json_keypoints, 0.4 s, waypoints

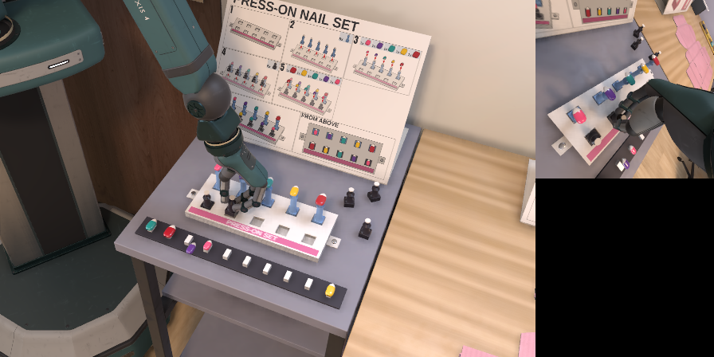R 466 296 36, -16 -31 -94, 63 70 -34, 8, tips 15 34 125, 24 57 125, 6 57 125. Base. Camera 1100 -26 828, -59 37 -72, 51 86 2
{"arm": {"points": [484.8, 332.9, 148.4, 456.7, 285.9, 40.7, 474.3, 305.7, 31.2], "thumb": [15.4, 34.1, 124.6], "index": [24.5, 57.1, 125.5], "middle": [6.4, 57.4, 125.3]}, "base": [0.0, 0.0, 0.000]}

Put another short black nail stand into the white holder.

{"arm": {"points": [484.6, 331.6, 139.8, 459.5, 288.0, 30.4, 472.0, 302.0, 23.7], "thumb": [15.0, 37.5, 124.0], "index": [24.0, 55.5, 124.9], "middle": [6.3, 56.4, 124.9]}}
